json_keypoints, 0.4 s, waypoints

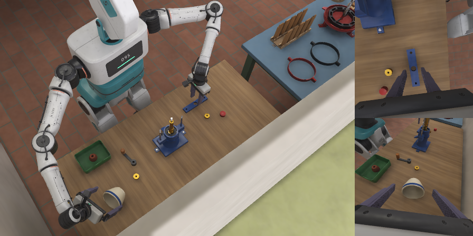R 490 -431 120, -10 61 -79, 99 17 0, 128. L 373 264 56, -1 0 -100, -99 13 0, 49. Base. Camera 942 -532 1546, -32 37 -87, 70 71 4
{"right": {"points": [502.2, -503.4, 214.7, 416.9, -443.1, 120.0, 562.8, -418.1, 120.3]}, "left": {"points": [373.9, 264.3, 176.0, 339.0, 268.3, 56.2, 407.5, 259.6, 55.9]}, "base": [0.0, 0.0, 0.000]}

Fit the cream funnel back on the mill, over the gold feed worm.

{"right": {"points": [499.5, -485.2, 145.2, 414.3, -424.9, 50.4, 560.1, -399.8, 50.7]}, "left": {"points": [374.8, 264.1, 176.4, 339.9, 268.1, 56.6, 408.5, 259.5, 56.3]}}
